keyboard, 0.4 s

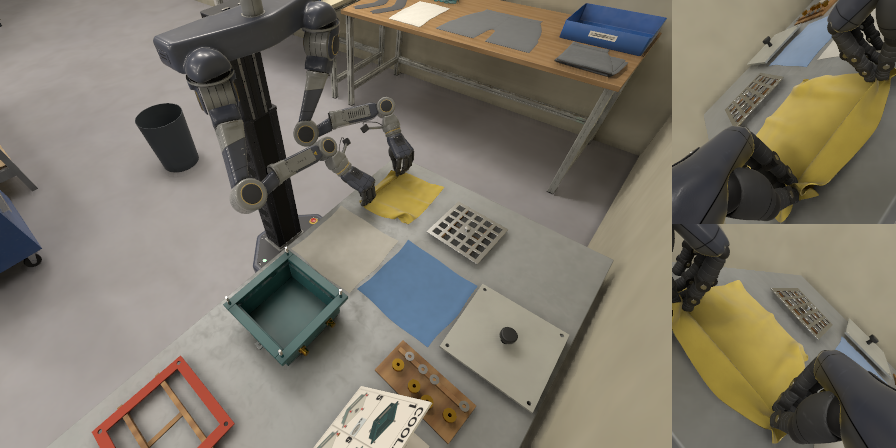R 63 889 870, 14 99 -6, 89 -16 -42, 0, tips 14 40 125, 18 52 126, 4 50 125, -13 47 121, -28 49 109. L 187 891 1003, 6 99 -14, -41 16 90, 0, tips 16 -40 125, 21 -52 126, 5 -50 127, -13 -47 122, -28 -49 109. Base. Camera 916, -4 76 65, 100 5 0

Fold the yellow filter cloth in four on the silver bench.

R> a1 f1 w1 thumb 0 -2 1 middle -1 1 0 ring 0 1 1 little 0 1 0 L> a2 f2 w2 thumb 0 2 1 index 0 -1 1 middle 0 -1 0
